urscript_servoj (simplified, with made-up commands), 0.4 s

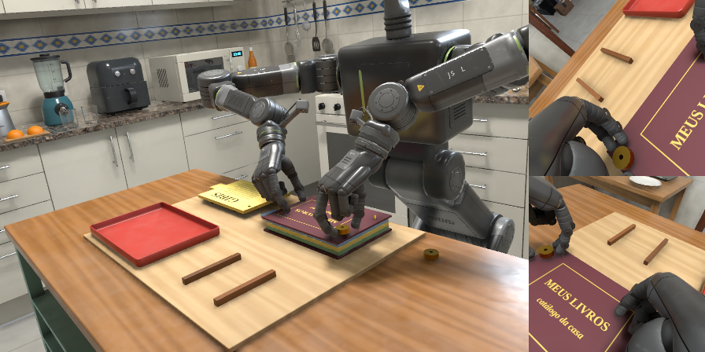R joints 95 42 -102 123 -129 45 -88, 430 -4 56, -13 45 -88, 96 27 0, 33, tips 15 13 124, 15 80 126, 6 44 74, -10 40 67, -22 39 60. L joints 121 50 -126 119 65 -44 57, 476 170 62, -1 1 -100, -92 40 1, 30, tips 14 -24 124, 24 -69 126, 7 -70 125, -10 -40 65, -22 -40 58. Torso joints 240. Base. Camera 1057 673 395, -61 -74 -29, -75 66 -12
right: servoj([1.6651, 0.7266, -1.7716, 2.1398, -2.2596, 0.7925, -1.5440])
right: rq_move(166)
right: set_thumb([0.015, 0.013, 0.124])
right: set_index([0.015, 0.080, 0.126])
right: set_middle([0.006, 0.044, 0.074])
right: set_ring([-0.010, 0.040, 0.067])
right: set_little([-0.022, 0.039, 0.060])
left: servoj([2.1193, 0.8772, -2.2001, 2.0832, 1.1388, -0.7731, 0.9999])
left: rq_move(174)
left: set_thumb([0.014, -0.024, 0.124])
left: set_index([0.024, -0.069, 0.126])
left: set_middle([0.007, -0.070, 0.125])
left: set_ring([-0.010, -0.040, 0.065])
left: set_little([-0.022, -0.040, 0.058])
set_torso([0.240])
set_base([0.000, 0.000, 0.0000])

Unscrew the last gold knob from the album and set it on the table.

right: servoj([1.6573, 0.7253, -1.7734, 2.1429, -2.2773, 0.7950, -1.5363])
right: set_thumb([0.012, 0.013, 0.125])
right: set_index([0.016, 0.080, 0.126])
right: set_middle([0.006, 0.044, 0.075])
right: set_little([-0.021, 0.039, 0.060])
left: servoj([2.0306, 0.9378, -2.1031, 1.9203, 1.7211, -0.6504, -0.0357])
left: rq_move(175)
left: set_thumb([0.015, -0.024, 0.124])
left: set_ring([-0.010, -0.040, 0.066])
left: set_little([-0.021, -0.039, 0.060])
set_torso([0.239])
